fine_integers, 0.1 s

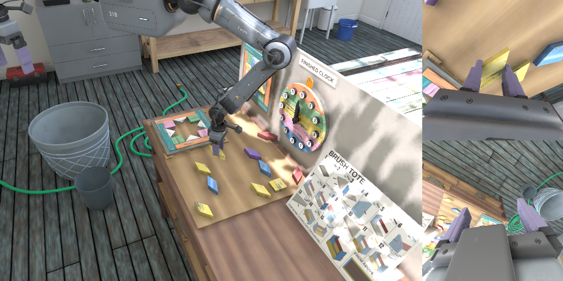R 529 -76 635, 0 0 -100, 0 -100 0, 94. L 50 349 96, 0 1 -100, 100 -1 0, 39. Base. Camera 1057 757 1034, -71 -31 -63, -41 91 1
52898,-7615,63497,-31396,-2,5,9400,5004,34888,9568,-22291,-22057,-53,3918,0,0,0

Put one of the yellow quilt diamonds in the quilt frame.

52892,-7671,63466,-31406,-10,10,9400,2325,29107,10768,-24541,-19660,-14,2788,-8,-6,0
